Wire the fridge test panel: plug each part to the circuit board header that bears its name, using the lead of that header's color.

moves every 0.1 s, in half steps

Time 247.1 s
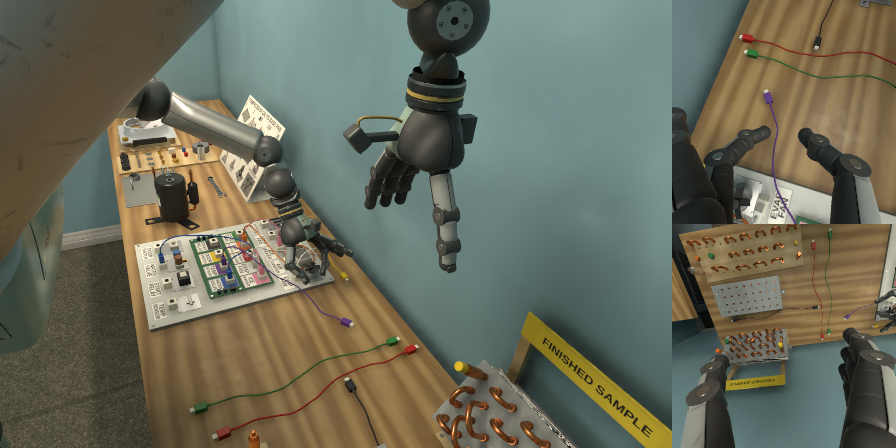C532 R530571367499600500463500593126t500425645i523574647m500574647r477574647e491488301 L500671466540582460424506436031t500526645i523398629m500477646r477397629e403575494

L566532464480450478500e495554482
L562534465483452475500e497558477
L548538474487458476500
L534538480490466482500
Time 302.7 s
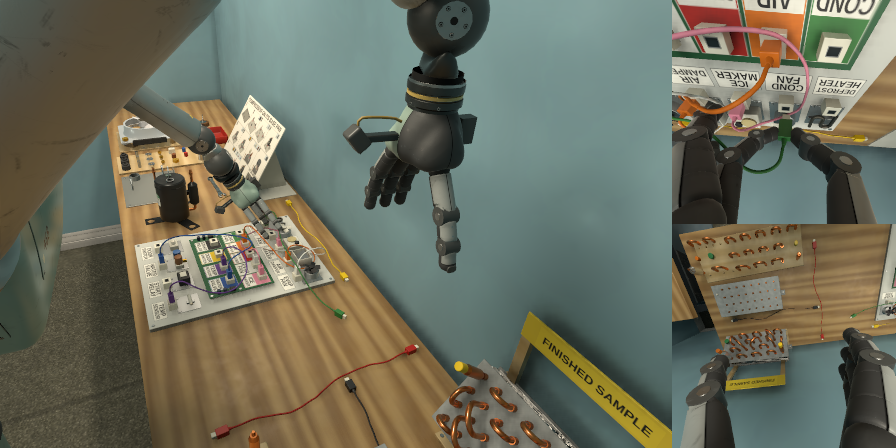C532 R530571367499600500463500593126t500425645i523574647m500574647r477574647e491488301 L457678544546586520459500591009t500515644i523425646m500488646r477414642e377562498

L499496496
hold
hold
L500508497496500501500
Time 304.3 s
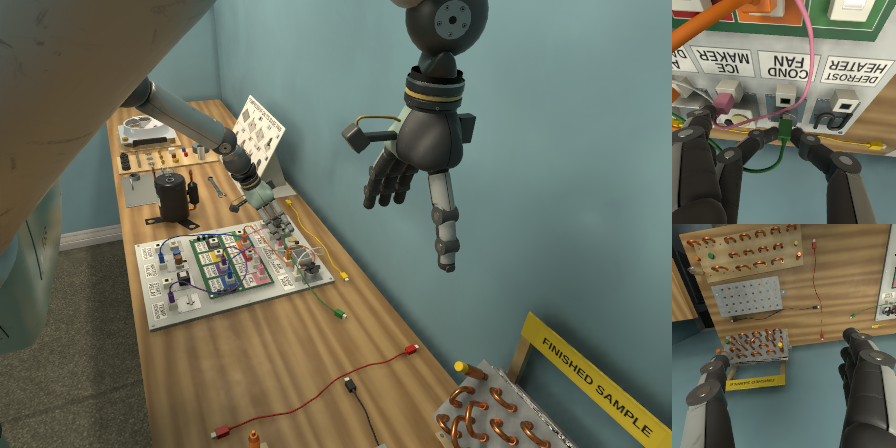C532 R530571367499600500463500593126t500425645i523574647m500574647r477574647e491488302 L465683548542590514460504592009t500515644i523419643m500488646r477412641e392568497

L483500486t500463476m500550456
L476498482t500461472m500553449
L476498485t500459470m500554446
L486496489t500463475i500503501m500551454r500501500
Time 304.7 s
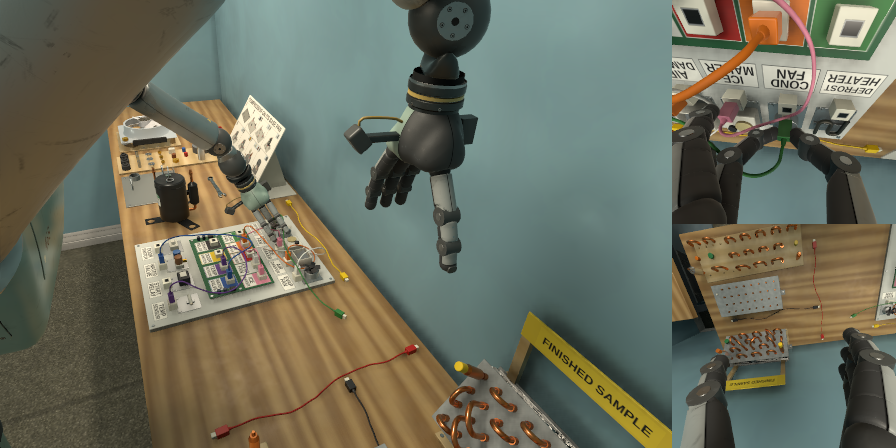C532 R530571367499600500463500593126t500425645i523574647m500574647r477574647e491488301 L462683546542589515460504591008t500514643i523422645m500488646r477412641e387567498

Lt500468480i500507503m500547463r500503502
Lt500472485i500507503m500542471r500504502
Lt500477489i500506502m500535478r500505503
Lt500480491i500501500m500532482r500501501
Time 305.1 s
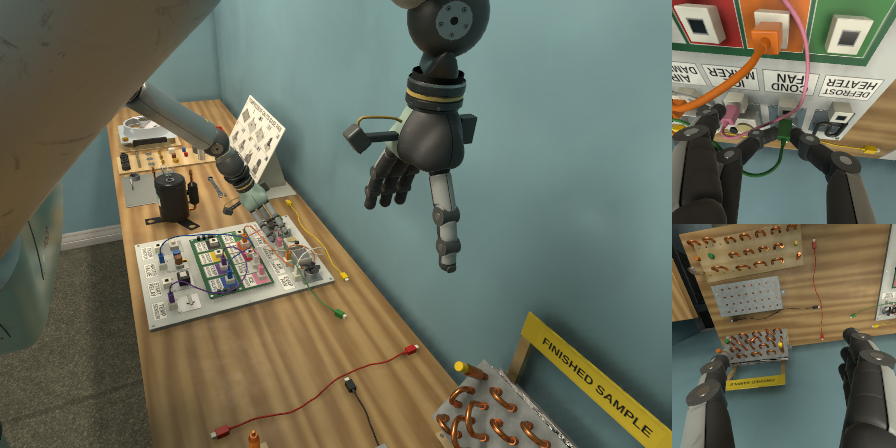C532 R530571367499600500463500593126t500425645i523574647m500574647r477574647e491488301 L461683546542589515459504591009t500515644i523428647m500488646r477416643e387566498

Li500497499r500501500
Li500495498r500498499
hold
Lt500479490i500497499r500500499
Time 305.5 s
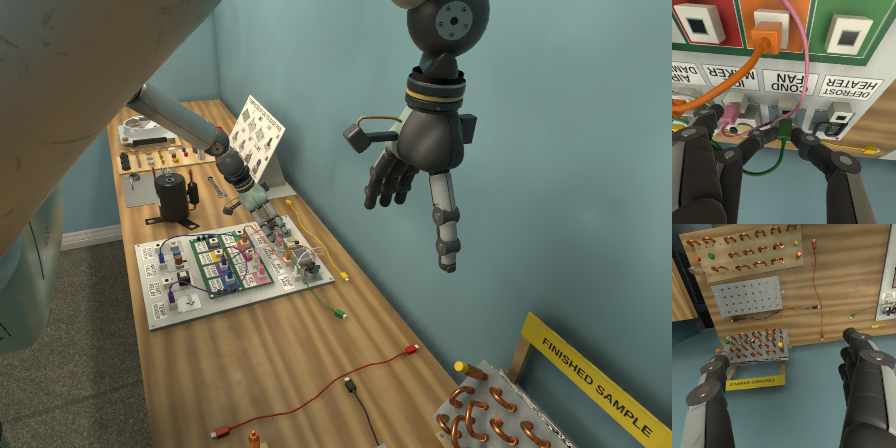C532 R530571367499600500463500593126t500425645i523574647m500574647r477574647e491488301 L461683546542589515459504591009t500515644i523425646m500488646r477414642e386566498

L497500497r500497498
Lr500498499
L497502497i500499500r500502501
L499502499r500501501
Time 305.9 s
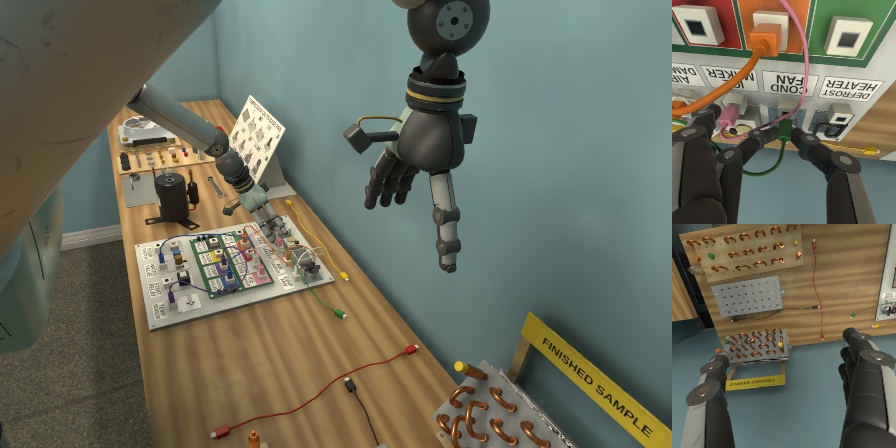C532 R530571367499600500463500593126t500425645i523574647m500574647r477574647e491488301 L461684546542589515459504591009t500515644i523423645m500488646r477413642e387567498

L499504499r500499499
L499506496r500499499
L499506496500500497500r500498499
L497508497t500477488m500535478
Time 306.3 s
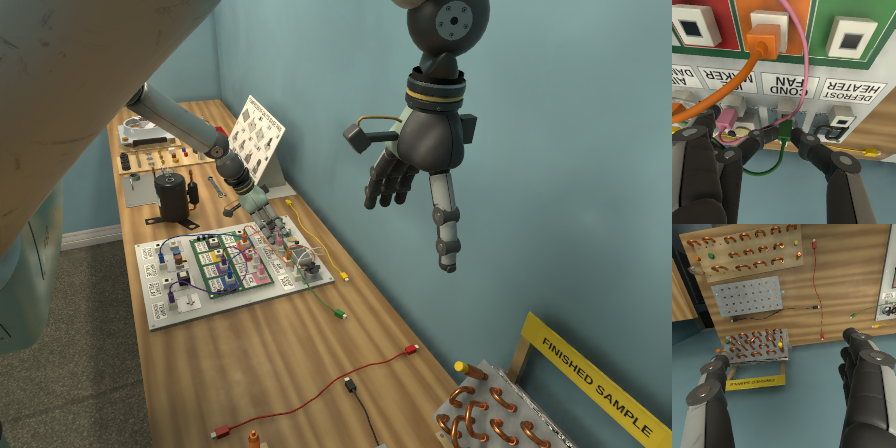C532 R530571367499600500463500593126t500425645i523574647m500574647r477574647e491488301 L461685546543589515459504591009t500515644i523422645m500488646r477417643e387568498

L494512497500500494500t500473485m500540473
L494514497498500493500t500469481m500545466
L494512497497500494500t500466478m500549459
Lt500463474m500552452
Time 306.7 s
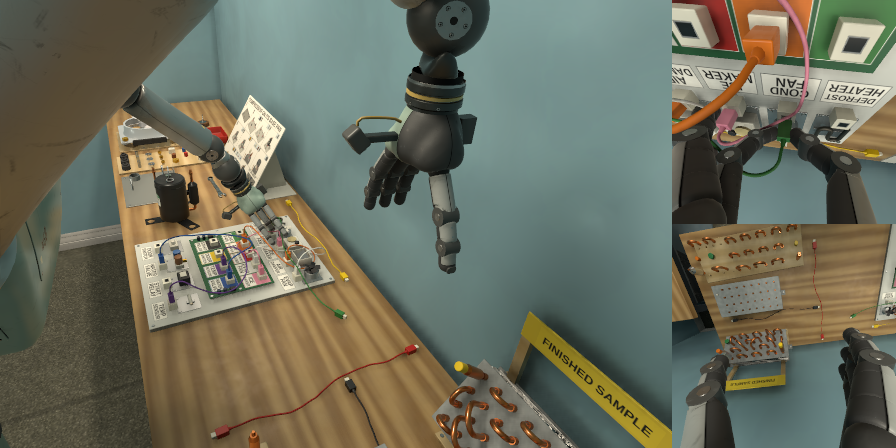C532 R530571367499600500463500593126t500425645i523574647m500574647r477574647e491488302 L461685546547587514460507591008t500514643i523422645m500488646r477413641e386569497

Lt500460471m500554446
L497510497
hold
Lm500555446
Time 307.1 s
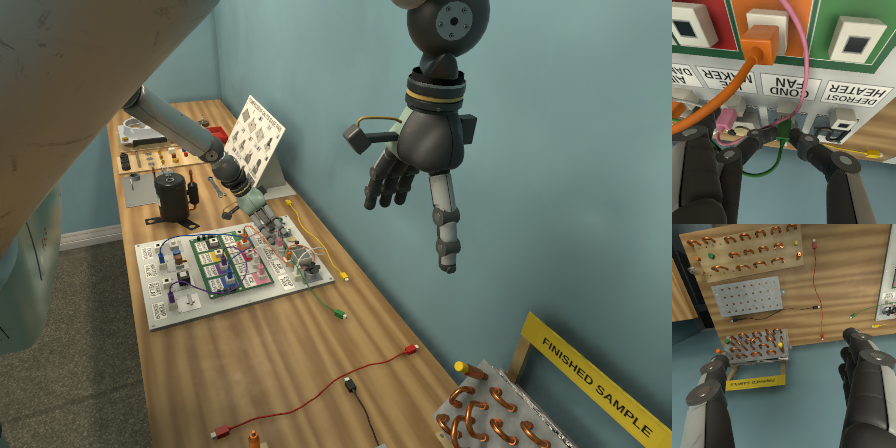C532 R530571367499600500463500593126t500425645i523574647m500574647r477574647e491488302 L461686546547587514460507591008t500513643i523422645m500487646r477413641e386569497

hold
L496514496497500500500
L494518497
L494520497497500500500
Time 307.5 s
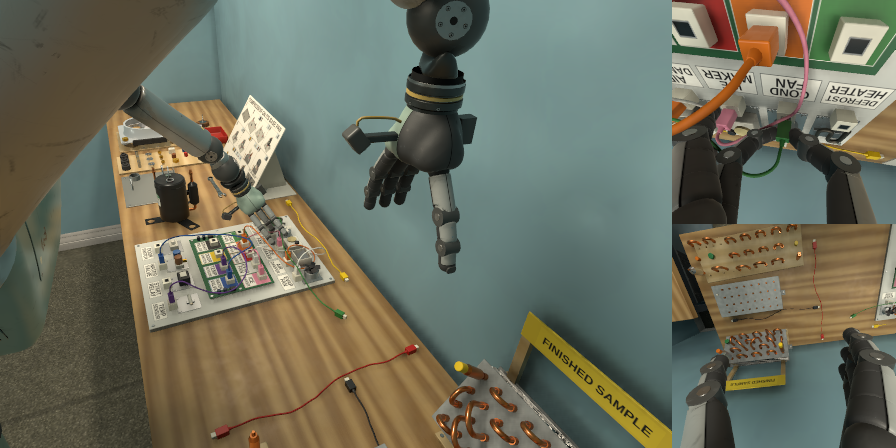C532 R530571367499600500463500593126t500425645i523574647m500574647r477574647e491488302 L461686546548586513460509591008t500513642i523422645m500487646r477413641e386570497

L496524496
hold
L496522496
hold
hold
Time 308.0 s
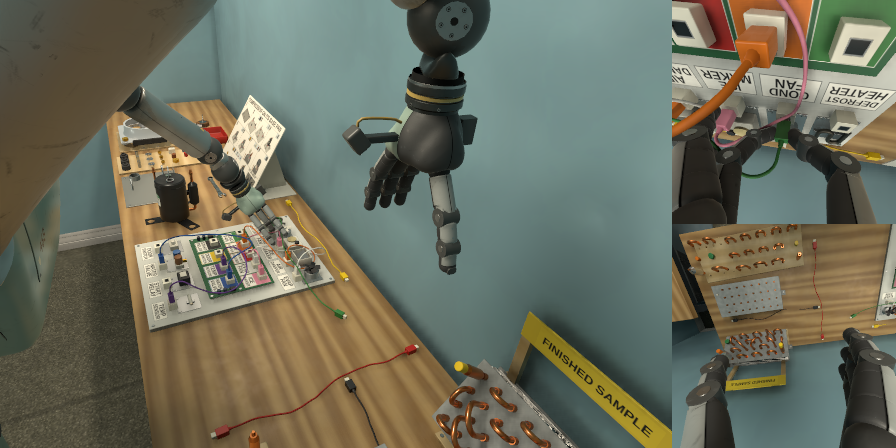C532 R530571367499600500463500593126t500425645i523574647m500574647r477574647e491488302 L461686546549586513460509591007t500511641i523422645m500486646r477413641e387571497

hold
L496520496499504501500t500464474
L494520497499508499500
L494522497499510499500
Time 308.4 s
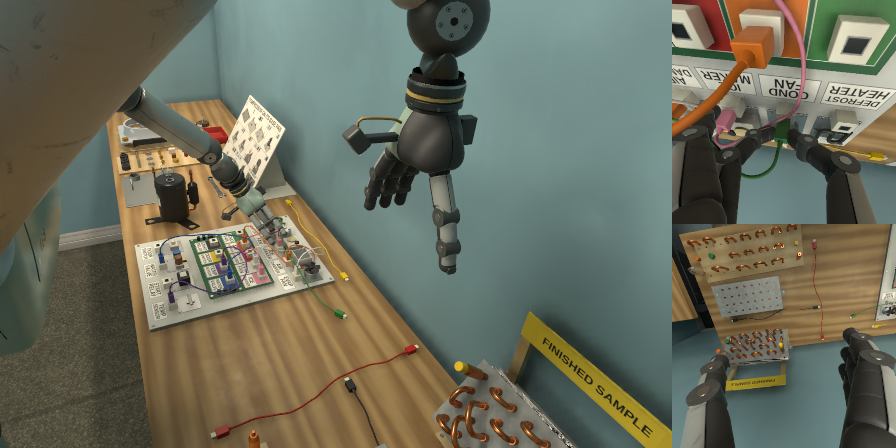C532 R530571367499600500463500593126t500425645i523574647m500574647r477574647e491488302 L461687546551586511462510592007t500511641i523422645m500485646r477413641e387571497

L493522496497508500500
L493522496499504501500
L496522496
L496522496
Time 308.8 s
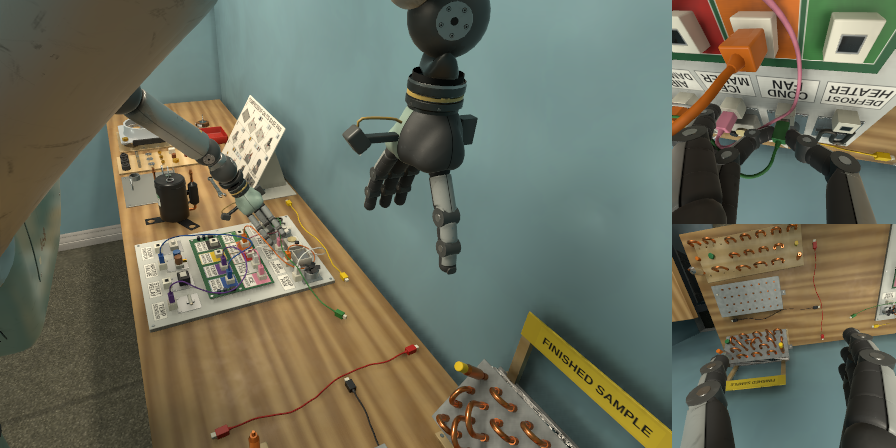C532 R530571367499600500463500593126t500425645i523574647m500574647r477574647e491488302 L461687546552585509466511593007t500509640i523422645m500484646r477413641e387572497

hold
hold
Lt500468477m500559444
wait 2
L496512493502496507500
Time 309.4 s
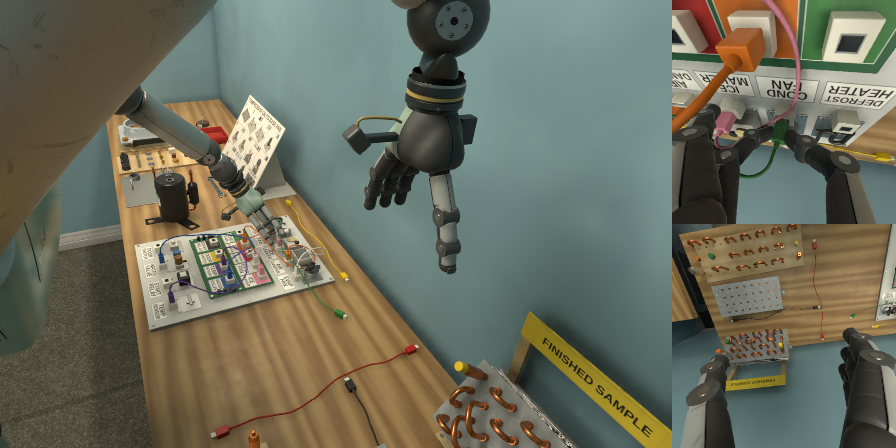C532 R530571367499600500463500593126t500425645i523574647m500574647r477574647e491488302 L461687547552585509466511593007t500508639i523422645m500483646r477413641e388572496

L497506492503494511500
L500500492504492510500
L498494490504492510500
L497494492503494506500
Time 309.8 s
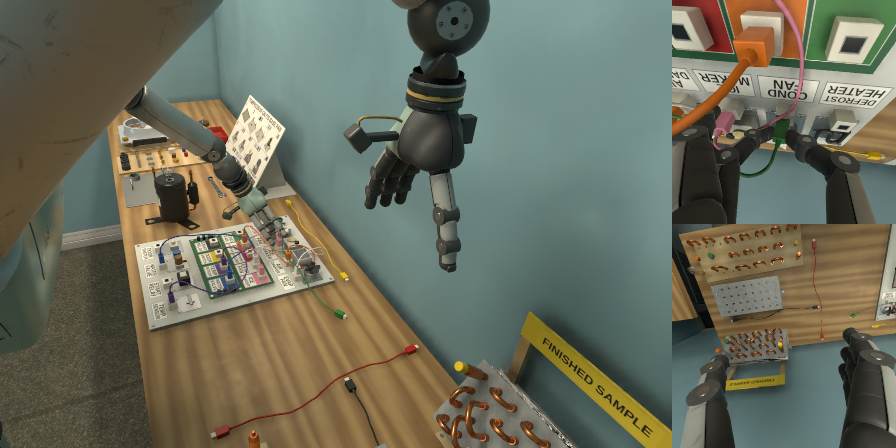C532 R530571368499600500463500593126t500425645i523574647m500574647r477574647e491488302 L461687546545588514460506592007t500509640i523422645m500484647r477413641e387569497

L498494493
hold
hold
hold
Lt500467478m500557447
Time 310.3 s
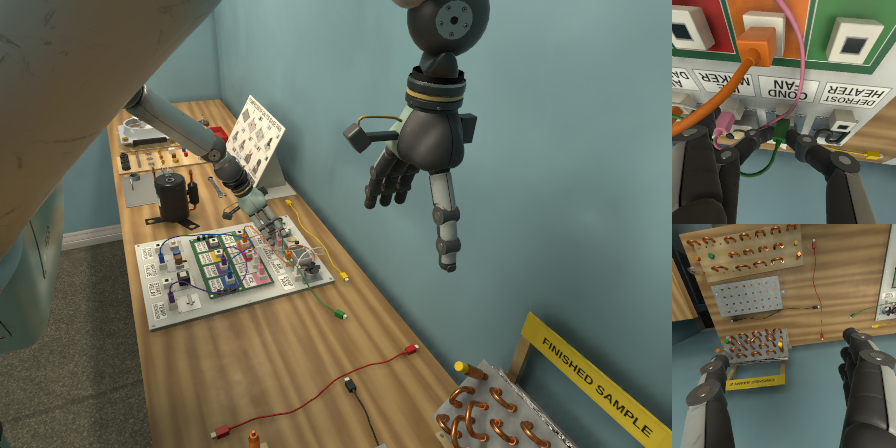C532 R530571367499600500463500593126t500425645i523574647m500574647r477574647e490488301 L461687546545588515460505591007t500509640i523422645m500484647r477413641e387569497

Lt500471482i500501500m500554456
Lt500475486m500550464
Lt500477488m500546469
Lt500480490m500542474
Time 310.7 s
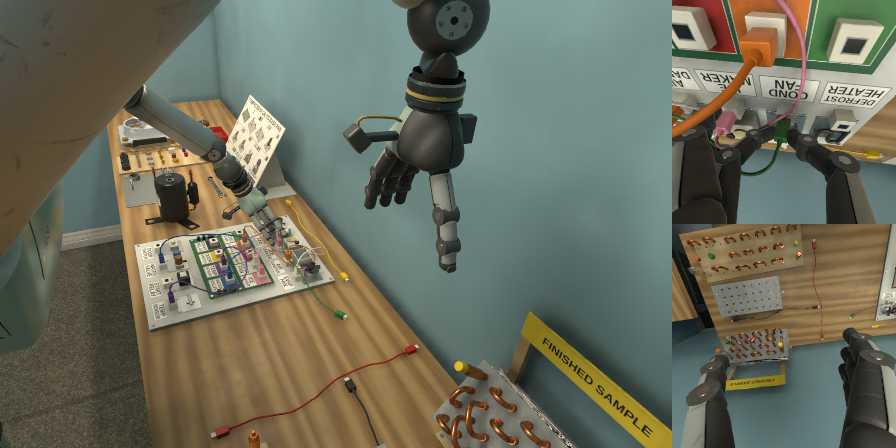C532 R530571367499600500463500593126t500425645i523574647m500574647r477574647e491488301 L461686546545588515460505591008t500511642i523423645m500485647r477413641e387569497

Lt500483493m500536479
Lt500487495m500531484
Lt500490497m500525488
Lt500492498m500521491
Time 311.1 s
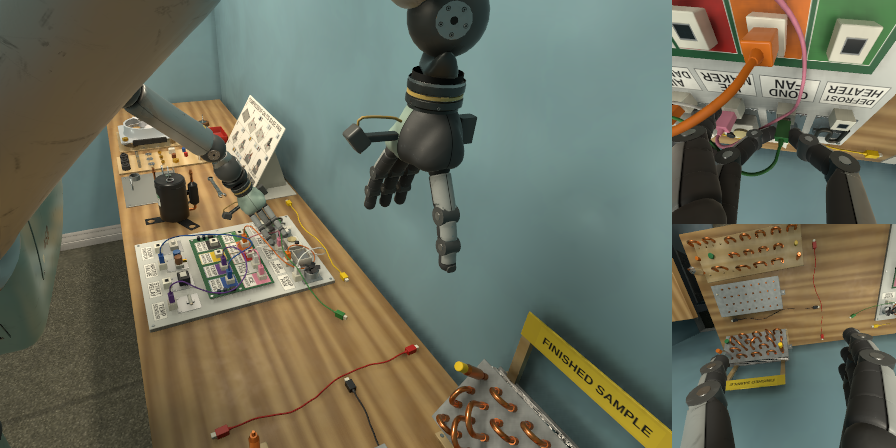C532 R530571367499600500463500593126t500425645i523574647m500574647r477574647e491488301 L461686546545588515460505591009t500513643i523423645m500485647r477413641e386569497

Lt500495498m500517493
Lt500496499m500513495
Lt500498500i500498499m500509497
L499498496t500499500i500494497m500508497r500496497
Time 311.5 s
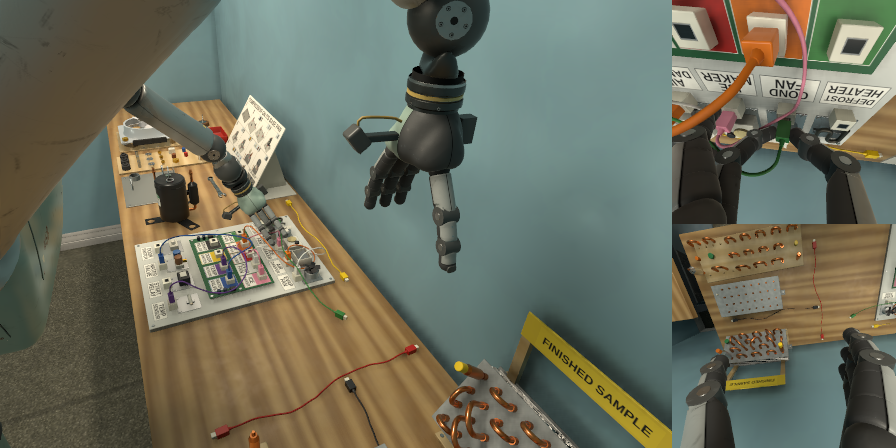C532 R530571367499600500463500593126t500425645i523574647m500574647r477574647e491488301 L461686546545588515459505591011t500514644i523423645m500485647r477413641e386569497

L499494496t500499500i500491496m500506498r500494496
L499494499t500499500i500490495r500493495
Lt500499500i500490495m500505498r500492494
Li500492495r500494495
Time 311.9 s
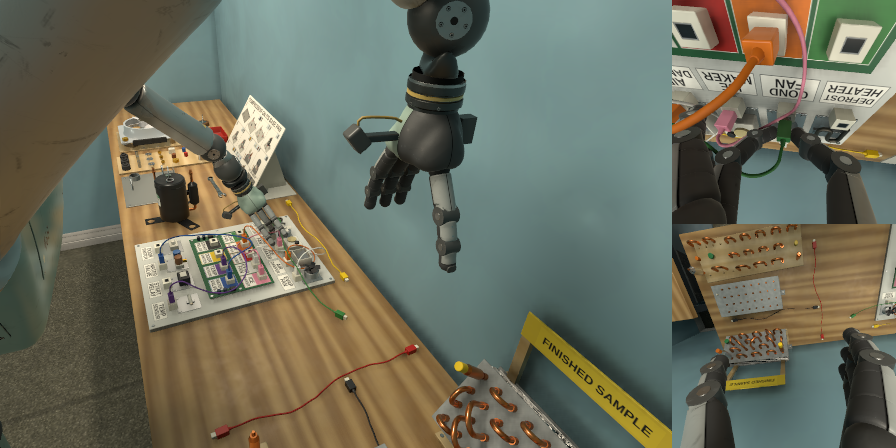C532 R530571367499600500463500593126t500425645i523574647m500574647r477574647e491488301 L461686546545588515460506591012t500516645i523410639m500486647r477407638e386569497

Lt500499500i500493495m500504499r500494495
Li500495496r500494495
Li500495497
Lr500494495
Li500498498
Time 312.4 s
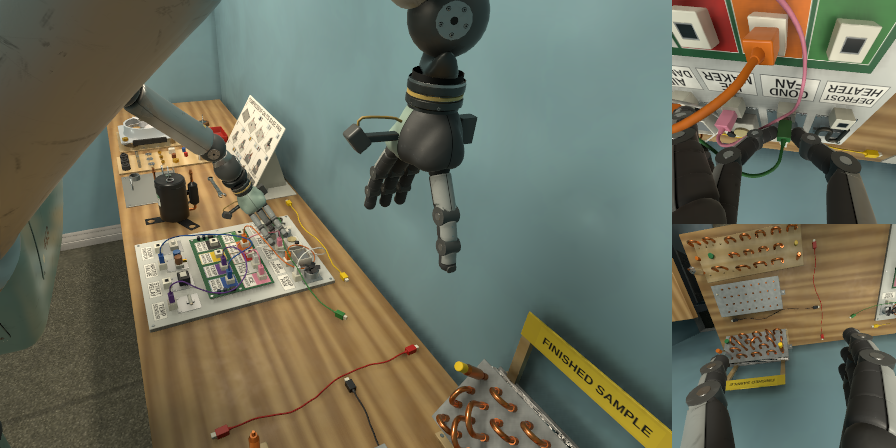C532 R530571367499600500463500593126t500425645i523574647m500574647r477574647e491488301 L461686546545588515460506591013t500516645i523403634m500486647r477405635e386569497

Li500498499r500495496
hold
hold
Lr500498498
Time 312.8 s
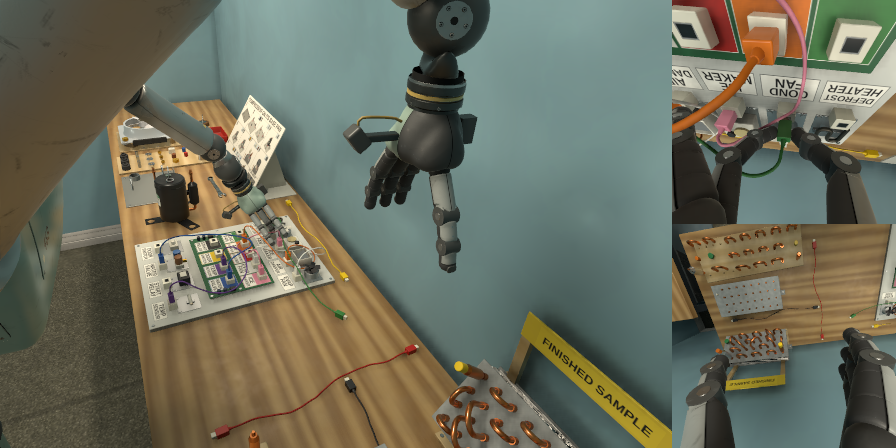C532 R530571367499600500463500593126t500425645i523574647m500574647r477574647e491488301 L461686546545588515460506591013t500516645i523401633m500486647r477401632e386569497

L499494496
hold
L500494497
L500494497
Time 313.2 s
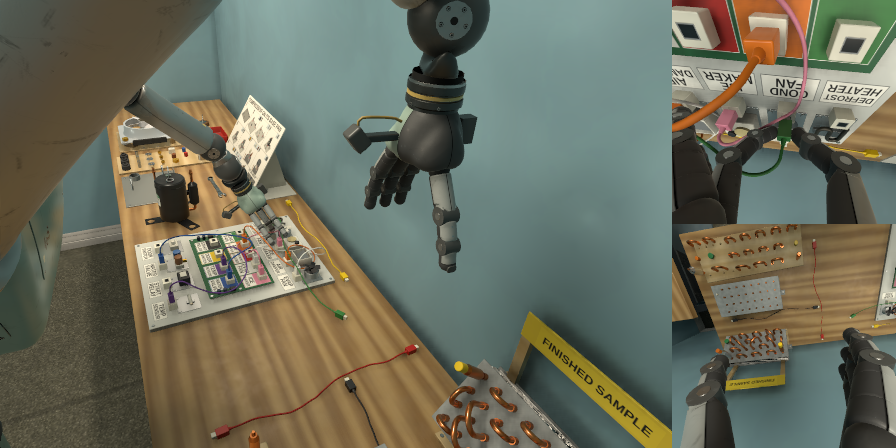C532 R530571367499600500463500593126t500425645i523574647m500574647r477574647e491488301 L460685546545588515459506591013t500517645i523401632m500486647r477403634e386568497

hold
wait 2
Lt500495498m500508497
Lt500492497i500503502m500513495r500499499
Lt500489496i500506505m500517493r500502502
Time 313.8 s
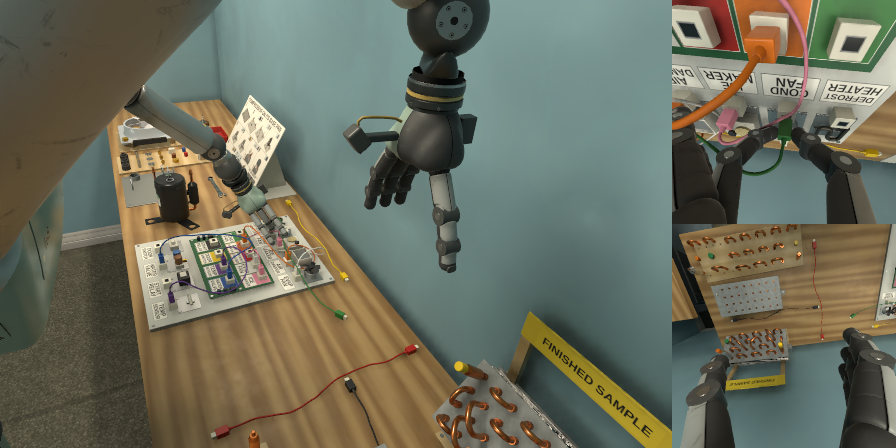C532 R530571367499600500463500593126t500425645i523574647m500574647r477574647e491488301 L461685546545588515460506591012t500517645i523401633m500487647r477403634e386568497

Li500506505r500504503
Li500507505r500504503
Lm500515493r500504503
L499496499501498501500t500491497m500514494r500504503
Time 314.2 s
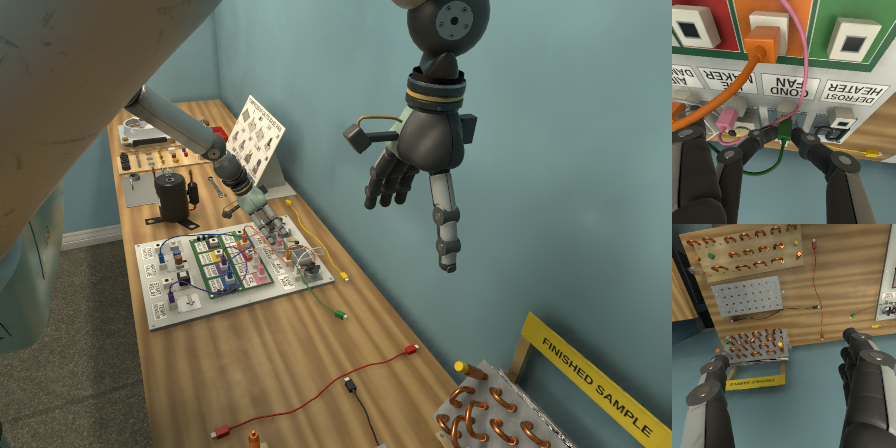C532 R530571367499600500463500593126t500425645i523574647m500574647r477574647e491488301 L461685546545588515460506591010t500516645i523409638m500487647r477407638e386568497

L500496497500496503500i500505503
L500498497501494504500i500505503
L500498497501494504500i500505503m500513495
L499498496500496503500t500492497i500504502
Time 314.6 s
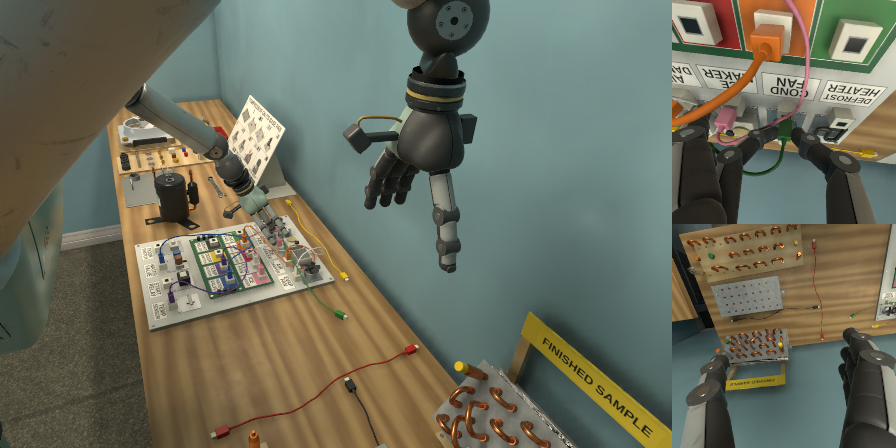C532 R530571367499600500463500593126t500425645i523574647m500574647r477574647e491488301 L461685546542589517456504590011t500516645i523415642m500487647r477411640e387568498

hold
Li500503501m500512495
Li500503501
hold
L497500497i500504501
L497504497500500497500
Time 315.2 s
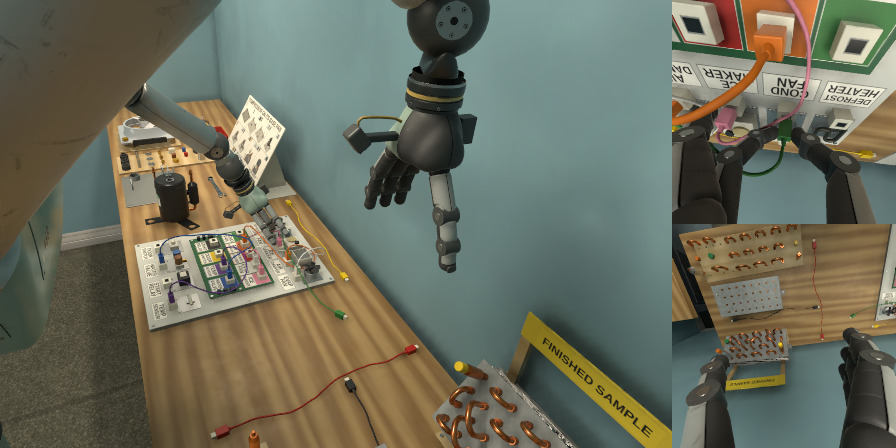C532 R530571367499600500463500593126t500425645i523574647m500574647r477574647e491488301 L461685546542589517455504589011t500516645i523420644m500487647r477411640e387568497

L496508499500500494500t500491497m500514495
L496512499497500492500t500489496m500517493
L496514499496500493500t500487494i500499500m500521490
L499512499497500494500t500485494m500523489
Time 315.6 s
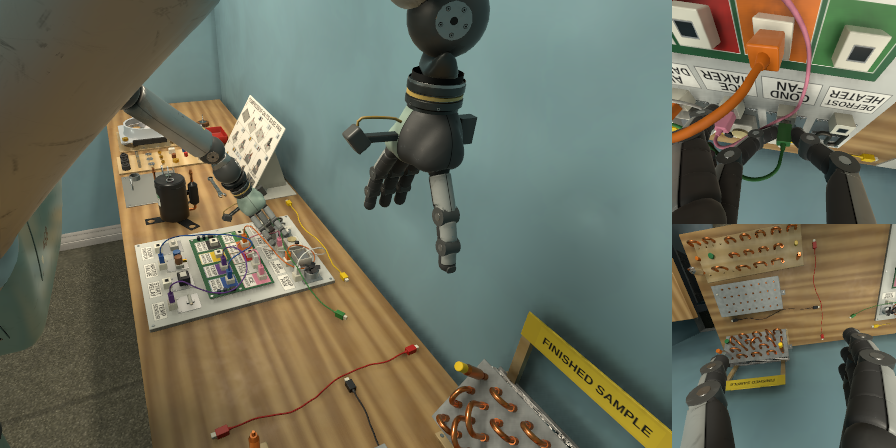C532 R530571367499600500463500593126t500425645i523574647m500574647r477574647e491488302 L460687546546587515456508589010t500515645i523423645m500487647r477411640e386570497

L499512499t500484493m500525487
L497512497t500481491m500529484
L497510497m500530484
Lt500480491m500531483
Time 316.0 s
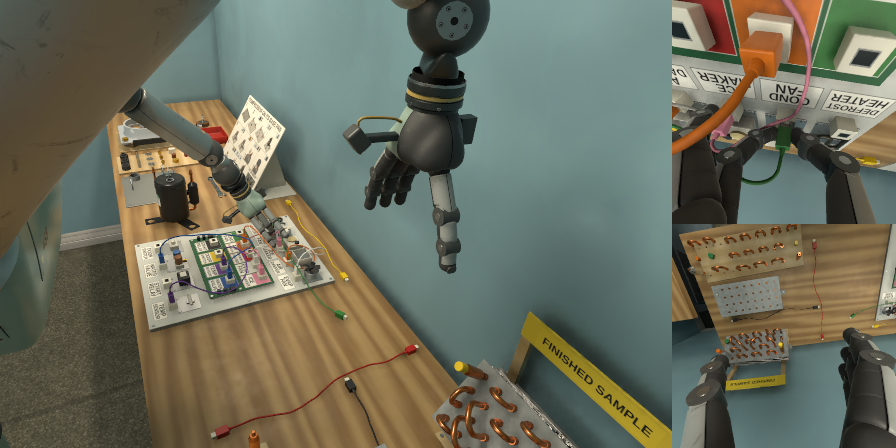C532 R530571367499600500463500593126t500425645i523574647m500574647r477574647e491488302 L460688546548587515456509589009t500514644i523422645m500487647r477411640e387571497

Lt500479490m500533481
Lm500534480
hold
hold
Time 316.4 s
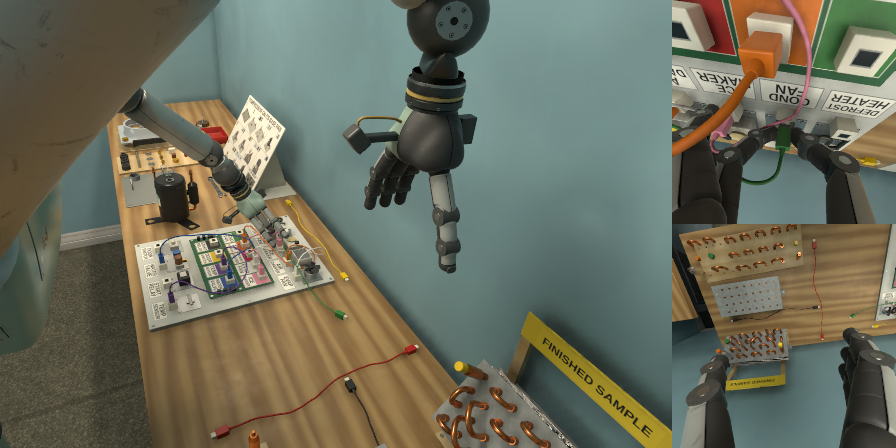C532 R530571367499600500463500593126t500425645i523574647m500574647r477574647e491488302 L461689546548587515456509589009t500514644i523422645m500487646r477411640e387571497

hold
hold
hold
hold
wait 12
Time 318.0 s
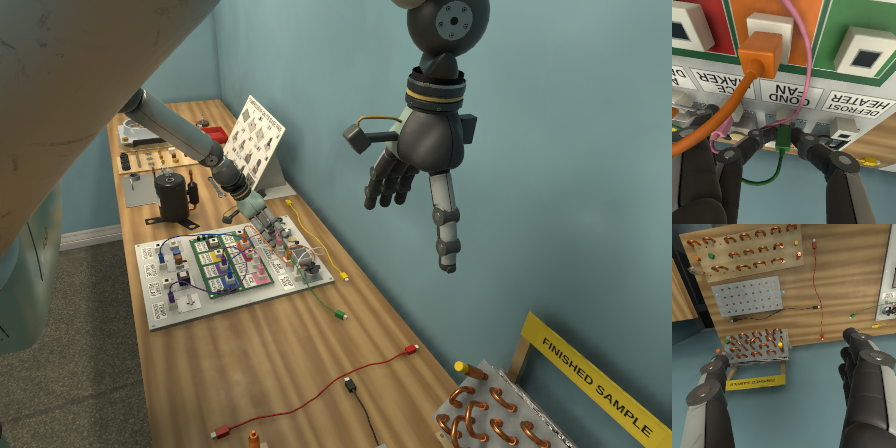C532 R530571367499600500463500593126t500425645i523574647m500574647r477574647e491488302 L460689546548587515456509589009t500514644i523422645m500487646r477411640e387571497

L497500497
L497496497
hold
L499498499
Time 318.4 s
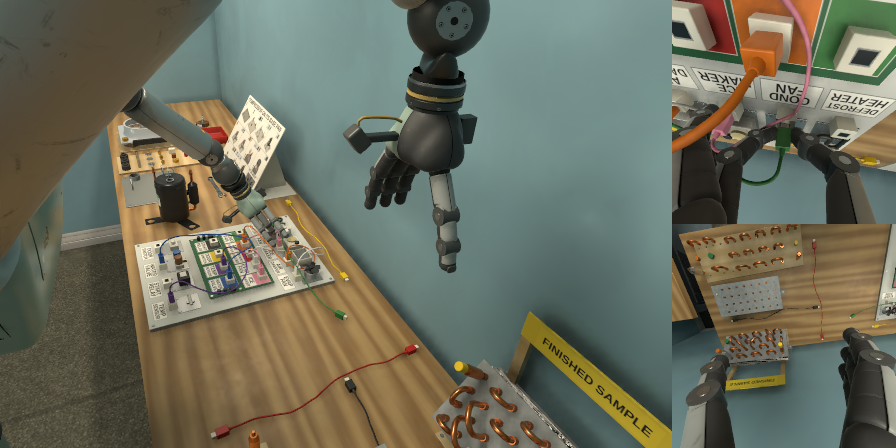C532 R530571367499600500463500593126t500425645i523574647m500574647r477574647e491488302 L461688546547587515456509589009t500514644i523422645m500487646r477411640e386571497

hold
hold
hold
hold
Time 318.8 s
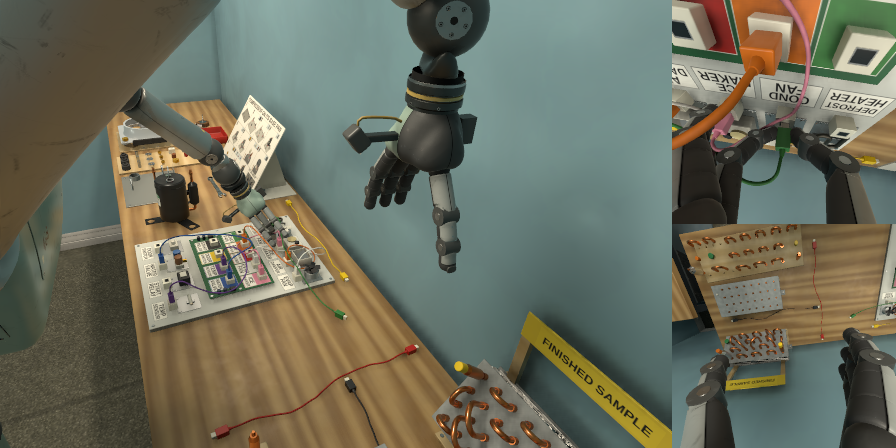C532 R530571367499600500463500593126t500425645i523574647m500574647r477574647e491488302 L460688546547587515456509589009t500514644i523422645m500487646r477411640e386571497

hold
hold
Lt500484493i500501501m500527487
Lt500487495m500521490
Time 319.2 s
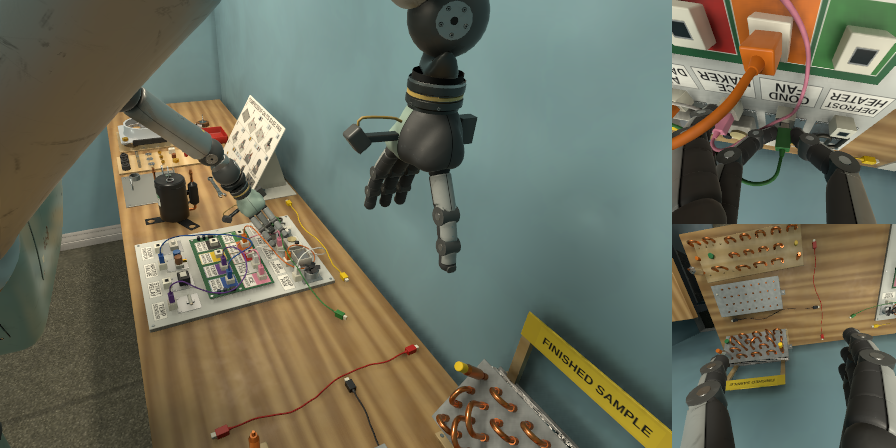C532 R530571367499600500463500593126t500425645i523574647m500574647r477574647e491488302 L460688546547587515456509589009t500514644i523422645m500487647r477411640e386571497

Lt500490497m500517493
Lt500492497m500515494
L500500497t500493497m500512495
L501502499t500494498m500511496
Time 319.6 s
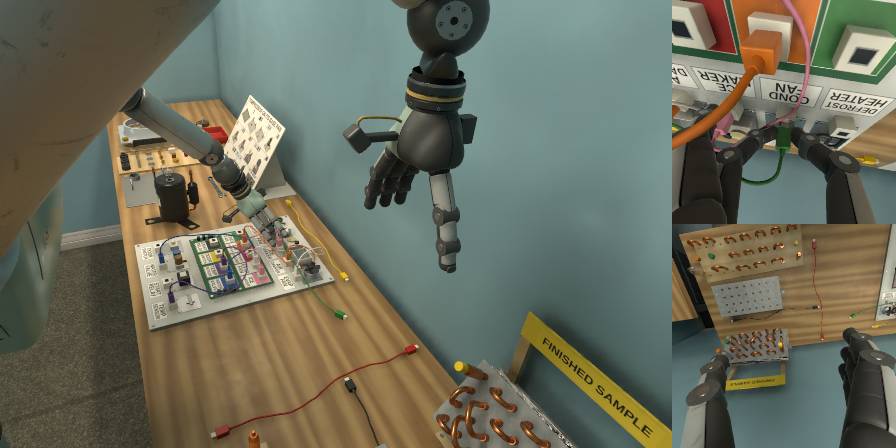C532 R530571367499600500463500593126t500425645i523574647m500574647r477574647e491488302 L460688546547587515456509589010t500515645i523423646m500487647r477411640e386571497

L504502499t500495498i500498499m500510496r500499499
L504500499i500496498m500509497r500498499
L506498500t500496499i500494497r500497498
L506496500i500494497m500508497r500496497
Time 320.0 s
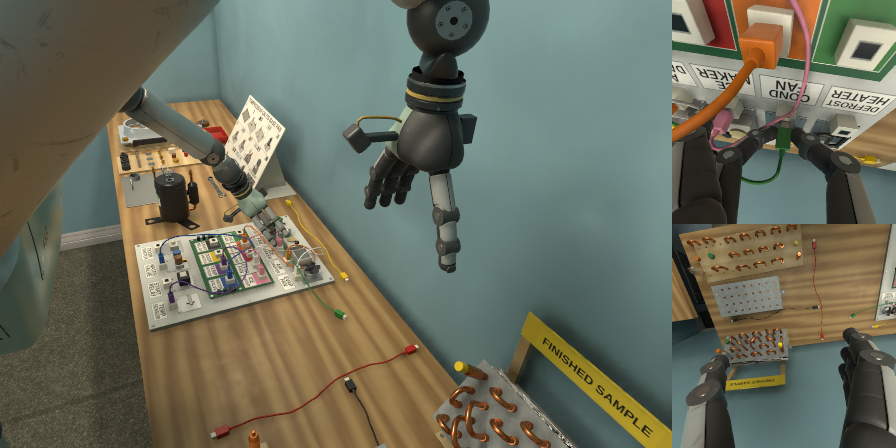C532 R530571367499600500463500593126t500425645i523574647m500574647r477574647e491488302 L461688546547587515456509589011t500515645i523420644m500487647r477410640e387571497

L504492499i500494497r500496497
L503490500i500495497
L501488499t500496499i500495497m500507498r500496497
L501488499
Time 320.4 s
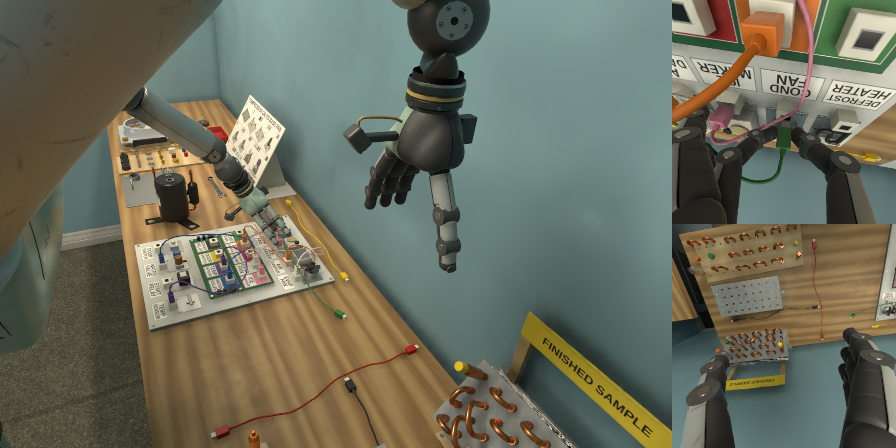C532 R530571367499600500463500593126t500425645i523574647m500574647r477574647e491488301 L462687547547587515456509589012t500516645i523413641m500487647r477409639e387570497

Li500497498r500496497
Lr500496497
hold
hold
Lt500491497i500498499m500514494
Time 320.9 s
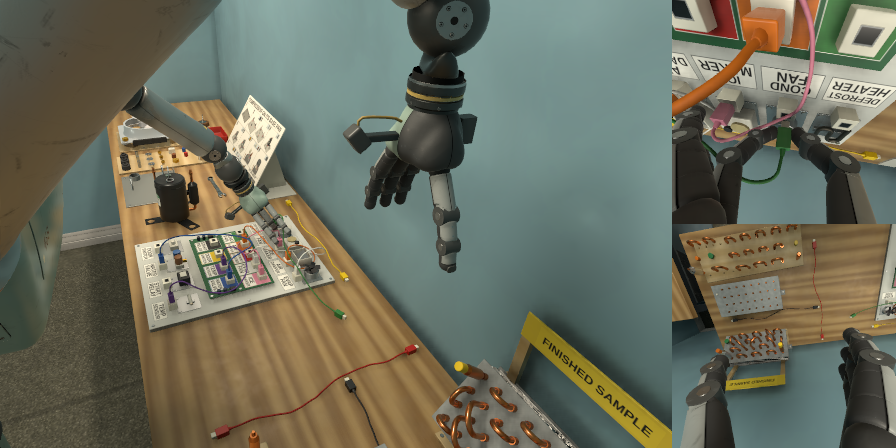C532 R530571367499600500463500593126t500425645i523574647m500574647r477574647e491488301 L462686547547587515456509589012t500516645i523410639m500487647r477406636e387570497

Lt500484493i500501500m500525488r500499499
Lt500477489i500505503m500534480r500501501
Li500507504r500503502
Li500506504r500503502
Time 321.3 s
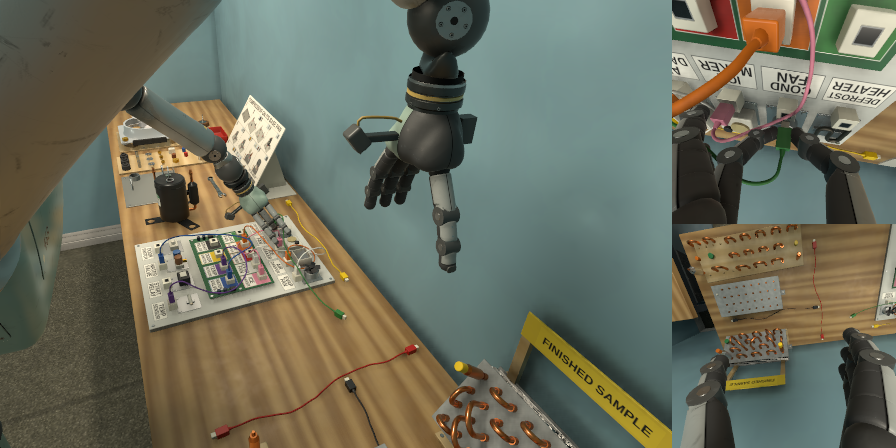C532 R530571367499600500463500593126t500425645i523574647m500574647r477574647e491488301 L462686547547587515456509589009t500515645i523413641m500488647r477408638e387570497

Lt500478489i500507504m500534480r500503502
Li500506503r500504502
hold
Lt500476487i500503501m500537477r500504502
Lt500472484m500542471r500506503
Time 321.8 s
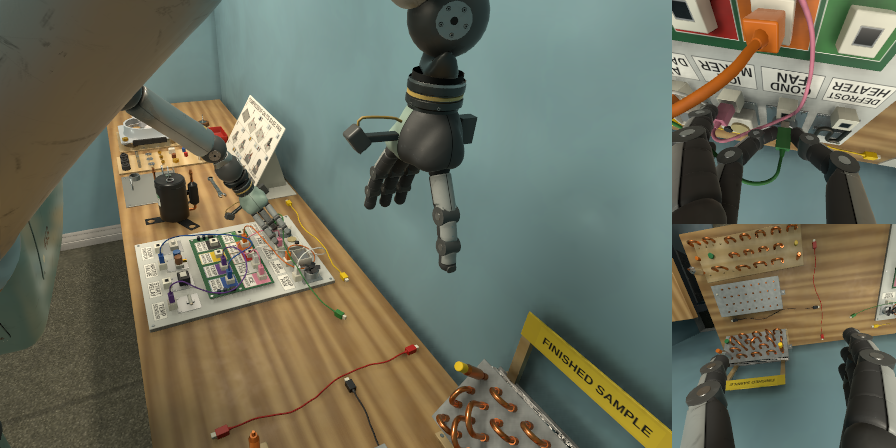C532 R530571367499600500463500593126t500425645i523574647m500574647r477574647e491488301 L462686547547587515456509589009t500515645i523420644m500488647r477413641e387570497

Lt500468480m500547464r500506503
L500496497500498500500r500506503
Li500501501r500505502
Lt500467479m500549461r500504502
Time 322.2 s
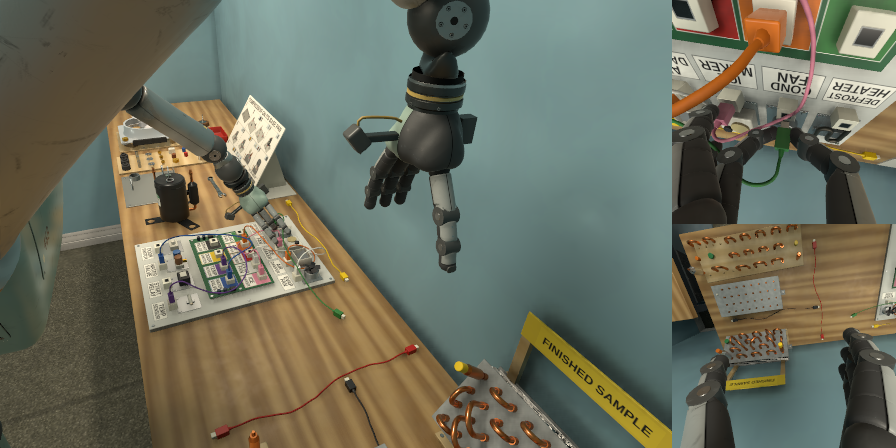C532 R530571367499600500463500593126t500425645i523574647m500574647r477574647e491488301 L462686547547587515455509589008t500514644i523421644m500487647r477419644e387570497

Lt500464475m500552453
Lt500461471m500555446
Lt500459469m500556443
L499494496e511496503
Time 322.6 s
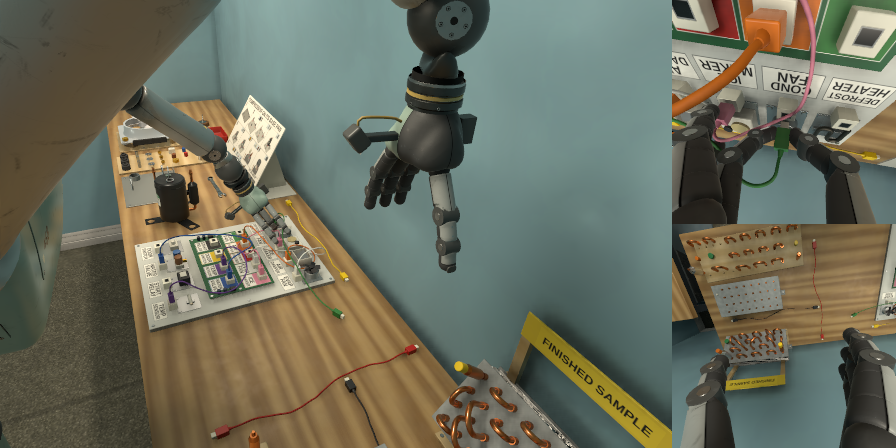C532 R530571367499600500463500593126t500425645i523574647m500574647r477574647e491488301 L462686547547587515455509589008t500513643i523421645m500487647r477422645e387570497

L498474490499500501500t500460470
L498452479497500506500
L491432455492496517500t500462472i500501500m500555447r500501500
L489422428485494527500t500466478i500503501m500552456r500504501
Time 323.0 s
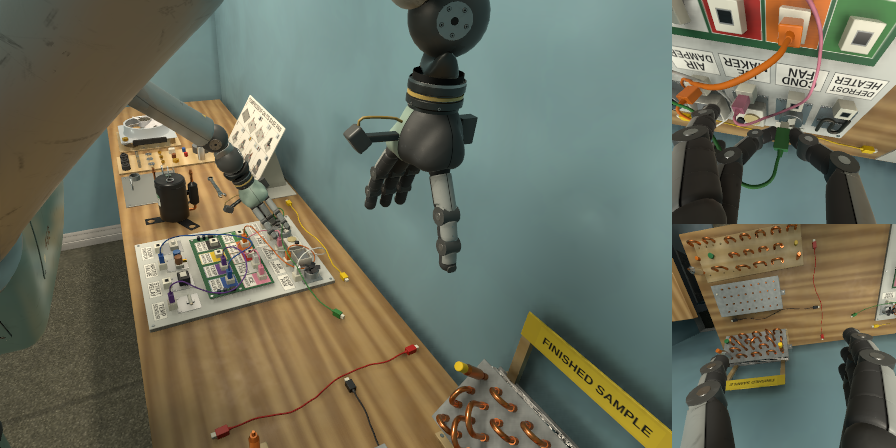C532 R530571368499600500463500593126t500425645i523574647m500574647r477574647e491488301 L462678542542590513454509588008t500513643i523422645m500487647r477422645e383563498

L487432410479492533500t500470482i500503501m500547464
L487452398478492537500t500468480m500549461r500501501
L484474396477490539500t500465476i500500499m500553454r500499500
L486486394476490536500t500462472i500499499m500555446r500498499
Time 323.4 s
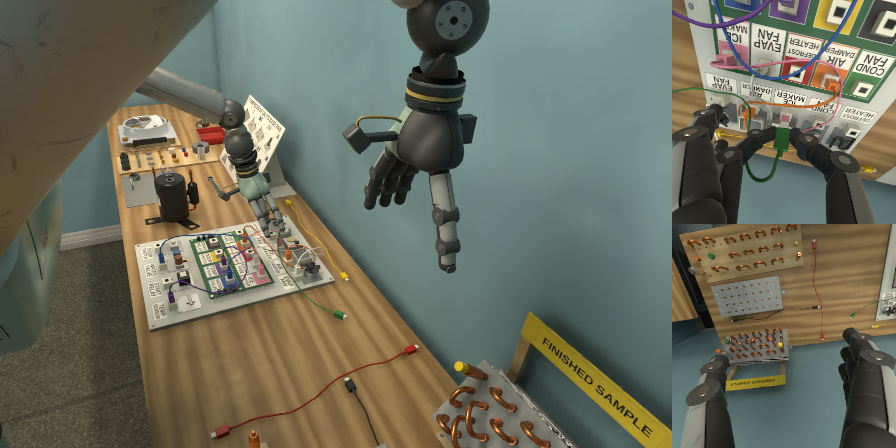C532 R530571367499600500463500593126t500425645i523574647m500574647r477574647e491488301 L459667524521598502447510584008t500513643i523425646m500487647r477425646e385557499

L483494391476490536500t500460470i500498499m500556443
L483496391475490534500e564498495
L483500389475490534500r500499500
L483504389475492531500
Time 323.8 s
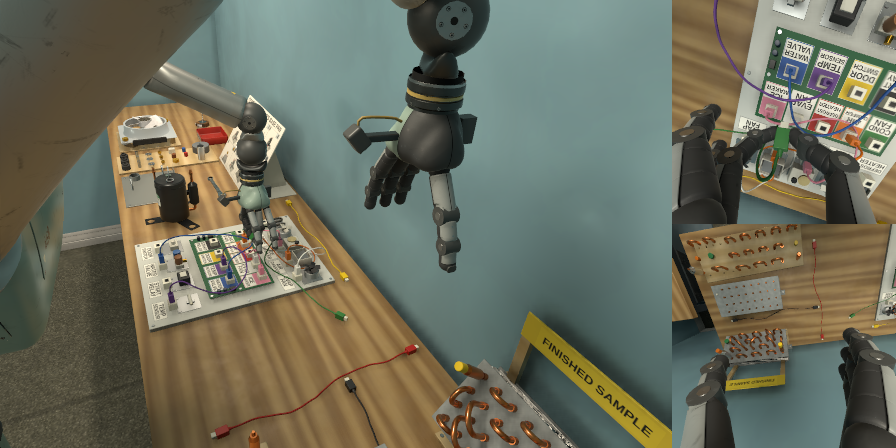C532 R530571367499600500463500593126t500425645i523574647m500574647r477574647e491488301 L455667499494598484437509577008t500513643i523423645m500487647r477423645e396557498

L483506389475492529500
L483504391475490529500
L481506390475490529500t500462473m500555447
L481508390476490527500e558514484
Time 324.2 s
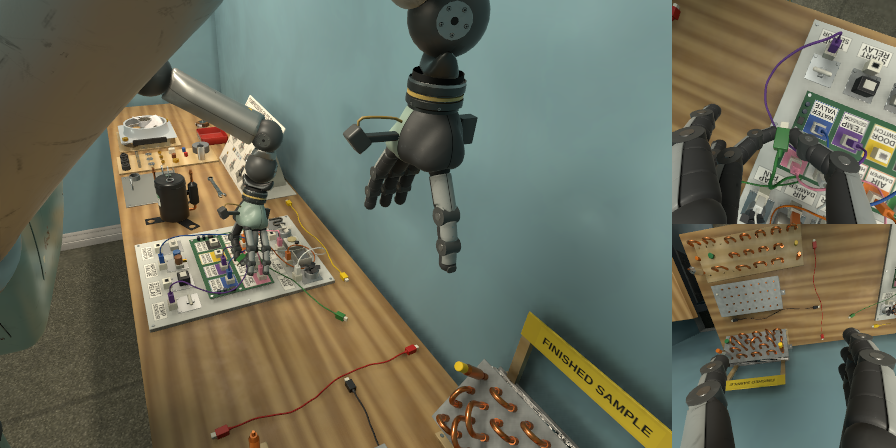C532 R530571367499600500463500593126t500425645i523574647m500574647r477574647e491488301 L451668475476591465430509571008t500513643i523423645m500487647r477423646e406562496

L483512391476490524500t500466477i500502501m500552455r500502500e553514482
L484514393478490523500t500470482i500505502m500548464r500504501
L483518394476490522500t500472484i500503501m500545468r500503501
L483522394476490519500t500476488m500540474r500501500
